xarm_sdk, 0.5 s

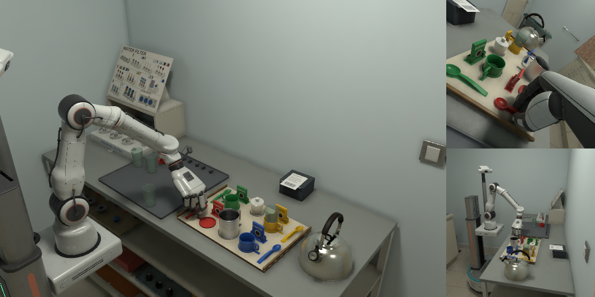R 489 -211 34, -1 1 -100, -2 -100 -1, 9, tips 21 51 178, 34 80 179, 9 81 178, -14 59 84, -31 58 76. Base. Camera -514 -1250 1113, 66 58 -48, 66 -75 -1
arm.set_servo_cartesian([489.1, -210.8, 34.0, -179.6, 0.3, -1.1])
arm.set_gripper_position(54)
arm.move_thumb(20.7, 50.6, 177.6)
arm.move_index(33.5, 80.0, 178.5)
arm.move_middle(8.9, 81.0, 178.2)
arm.move_ring(-14.3, 59.2, 83.5)
arm.move_little(-30.6, 57.8, 75.8)
base.move(0.0, 0.0, 0.0)

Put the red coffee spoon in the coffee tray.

arm.set_servo_cartesian([488.8, -210.4, 34.0, -179.6, 0.3, -1.1])
arm.set_gripper_position(95)
arm.move_thumb(21.4, 48.1, 176.8)
arm.move_index(33.5, 84.1, 178.5)
arm.move_middle(8.9, 84.0, 178.1)
arm.move_ring(-14.1, 58.2, 88.2)
arm.move_little(-30.1, 56.8, 79.6)
base.move(0.0, -0.2, 0.0)
